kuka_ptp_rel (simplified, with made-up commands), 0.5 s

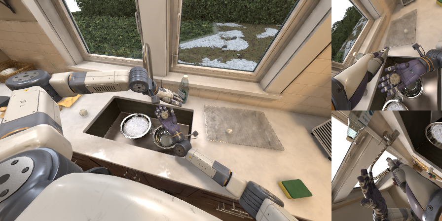R joints 34 9 -79 83 -113 -38 -35, 499 169 1128, 30 36 88, 56 68 -47, 29, tips 56 104 74, 27 143 97, 4 153 102, -18 144 98, -40 121 88. L joints 86 64 -89 124 72 -55 25, 486 176 1126, 0 0 -100, -77 64 0, 28, tips 62 -100 76, 26 -140 101, 4 -145 109, -17 -143 100, -39 -118 90. Torso joints 838. Base. Head 22 48. Camera 123 30 1548, 62 25 -74, 38 -93 0

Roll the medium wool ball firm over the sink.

R: PTP_REL {A1 -0.05, A2 -0.07, A3 0.02, A4 0.04, A5 0.03, A6 0.06, A7 -0.16}
R: GRIP(29.6)
L: PTP_REL {A1 -5.61, A2 5.24, A3 -0.53, A4 4.05, A5 -9.32, A6 10.13, A7 3.01}
L: GRIP(27.7)
L: SET_thumb({thumb_x -1.3, thumb_y -0.1, thumb_z 0.6})
L: SET_index({index_x 0.6, index_y -2.4, index_z -1.5})
L: SET_middle({middle_x 0.9, middle_y -7.0, middle_z -6.3})
L: SET_little({little_x 0.0, little_y -0.2, little_z 1.1})
